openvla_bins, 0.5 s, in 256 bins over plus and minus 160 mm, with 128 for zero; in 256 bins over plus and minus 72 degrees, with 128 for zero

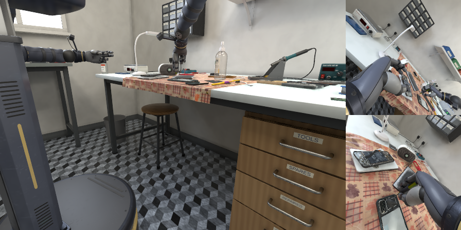R 18 -254 971, -2 90 45, -5 -45 89, 3, tips 16 38 123, 24 57 125, 6 55 125, -10 43 56, -22 42 51. L -383 -367 1048, 97 7 -23, -24 28 -93, 35, tips 15 -22 124, 24 -72 125, 6 -72 125, -10 -40 66, -22 -39 59. Base. Camera 856, 0 -96 -29

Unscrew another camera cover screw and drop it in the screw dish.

126 126 128 128 168 140 30 128 112 133 130 139 131 128 136 130 128 128 128 128 128 128 128 128 128 128 128 128 92 128 128 128 128 128 128 128 128 128 128 128 128 128 128 128 128 128 128
